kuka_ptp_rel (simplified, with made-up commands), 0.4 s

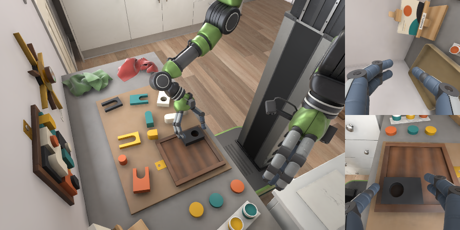R joints -14 10 61 41 -105 -10, 417 34 844, 1 70 -71, 99 7 9, 88, tips 0 -53 145, 12 49 147, -12 55 147. L joints 25 -10 140 0 -111 0, 460 397 1163, 78 36 -51, -46 -21 -86, 36, tips 0 27 145, 12 -26 147, -12 -26 147. Torso joints 778. Base. Camera 700 478 1542, -27 -60 -76, -91 42 -1

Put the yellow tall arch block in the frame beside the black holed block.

R: PTP_REL {A1 0.85, A2 -1.54, A3 17.10, A4 2.77, A5 -0.12, A6 29.39}
R: GRIP(94.3)
R: SET_index({index_x 0.0, index_y 2.3, index_z 0.0})
R: SET_middle({middle_x 0.0, middle_y -1.9, middle_z 0.1})
L: PTP_REL {A1 -0.06, A2 0.10, A3 -0.12, A4 -0.04, A5 -0.01, A6 0.04}
L: GRIP(36.0)
